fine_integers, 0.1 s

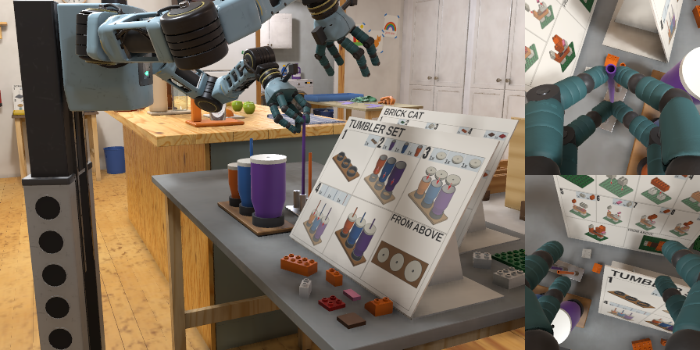R 584 -172 377, 49 35 -80, 58 -82 0, 84, tips 19 -50 131, 19 51 131, -19 50 131, -19 -50 131. L 492 -4 233, 41 -56 -72, -80 -59 0, 3, tips 19 8 131, 19 -11 131, -19 -6 131, -19 6 130. Base. Camera 323 -1316 386, 6 98 -21, 100 -6 -1
58446,-17160,37721,-26784,-8483,-8904,8420,1906,-4985,13074,1857,5055,13120,-1857,5011,13117,-1857,-4958,13114,49241,-381,23339,23561,-11881,9491,275,1851,811,13077,1857,-1084,13080,-1857,-578,13060,-1857,555,13035,0,0,0

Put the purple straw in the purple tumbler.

58466,-17150,37713,-26792,-8490,-8902,8471,1900,-5013,13066,1857,5063,13113,-1857,5107,13102,-1857,-5059,13100,49025,-628,28279,23209,-12342,9332,32,1851,-23,12721,1857,259,12500,-1857,621,12466,-1857,-542,12460,-6,-13,-2
